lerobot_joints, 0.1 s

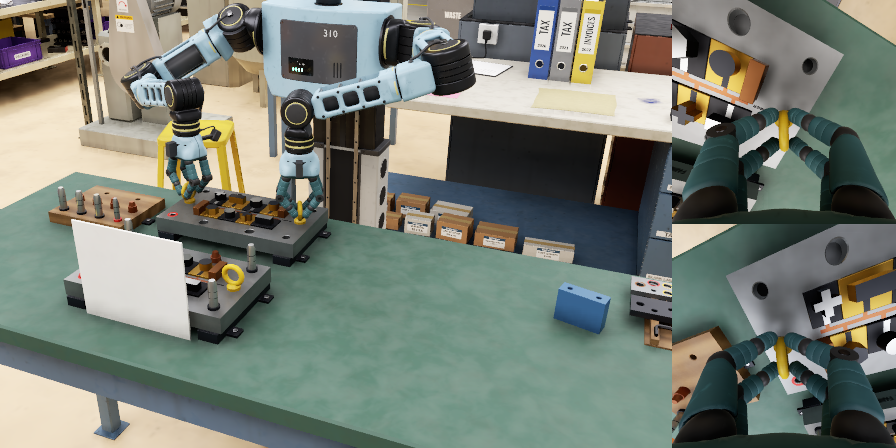R joints 46 47 -54 116 -117 102 167, 420 -187 83, 2 -1 -100, 34 94 0, 6, tips 19 -14 129, 19 8 127, -19 13 129, -19 -11 128. L joints 96 33 -109 108 -91 73 -171, 422 87 86, 0 0 -100, -40 92 0, 8, tips 19 11 128, 19 -13 129, -19 -11 129, -19 13 129. Torso joints 742. Base. Camera 1655 651 717, -84 -33 -44, -37 93 1
{"right_j1.pos": 45.9, "right_j2.pos": 47.3, "right_j3.pos": -54.2, "right_j4.pos": 116.4, "right_j5.pos": -117.0, "right_j6.pos": 102.0, "right_j7.pos": 166.6, "right_grip.pos": 5, "right_thumb_x.pos": 19.1, "right_thumb_y.pos": -13.9, "right_thumb_z.pos": 129.2, "right_index_x.pos": 18.6, "right_index_y.pos": 7.9, "right_index_z.pos": 127.1, "right_middle_x.pos": -18.6, "right_middle_y.pos": 13.2, "right_middle_z.pos": 129.0, "right_ring_x.pos": -18.6, "right_ring_y.pos": -10.6, "right_ring_z.pos": 127.8, "left_j1.pos": 95.7, "left_j2.pos": 32.6, "left_j3.pos": -109.1, "left_j4.pos": 108.2, "left_j5.pos": -90.7, "left_j6.pos": 73.2, "left_j7.pos": -171.3, "left_grip.pos": 7, "left_thumb_x.pos": 18.8, "left_thumb_y.pos": 11.1, "left_thumb_z.pos": 128.4, "left_index_x.pos": 18.6, "left_index_y.pos": -12.7, "left_index_z.pos": 129.3, "left_middle_x.pos": -18.6, "left_middle_y.pos": -11.1, "left_middle_z.pos": 128.5, "left_ring_x.pos": -18.6, "left_ring_y.pos": 12.7, "left_ring_z.pos": 129.4, "t1.pos": 742.2, "forward.pos": 0.0, "left.pos": 0.0, "turn_left.pos": 0.0}

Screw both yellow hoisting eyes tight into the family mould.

{"right_j1.pos": 46.3, "right_j2.pos": 47.3, "right_j3.pos": -54.3, "right_j4.pos": 116.2, "right_j5.pos": -116.7, "right_j6.pos": 102.0, "right_j7.pos": 164.5, "right_grip.pos": 21, "right_thumb_x.pos": 19.1, "right_thumb_y.pos": -25.9, "right_thumb_z.pos": 130.2, "right_index_x.pos": 18.6, "right_index_y.pos": 22.9, "right_index_z.pos": 129.1, "right_middle_x.pos": -18.6, "right_middle_y.pos": 26.2, "right_middle_z.pos": 130.0, "right_ring_x.pos": -18.6, "right_ring_y.pos": -23.6, "right_ring_z.pos": 129.8, "left_j1.pos": 95.7, "left_j2.pos": 32.7, "left_j3.pos": -109.1, "left_j4.pos": 108.3, "left_j5.pos": -90.7, "left_j6.pos": 73.3, "left_j7.pos": -169.3, "left_grip.pos": 23, "left_thumb_x.pos": 18.8, "left_thumb_y.pos": 24.1, "left_thumb_z.pos": 129.4, "left_index_x.pos": 18.6, "left_index_y.pos": -25.8, "left_index_z.pos": 130.3, "left_middle_x.pos": -18.6, "left_middle_y.pos": -24.1, "left_middle_z.pos": 129.5, "left_ring_x.pos": -18.6, "left_ring_y.pos": 25.7, "left_ring_z.pos": 130.4, "t1.pos": 742.3, "forward.pos": 0.1, "left.pos": 0.0, "turn_left.pos": 0.0}
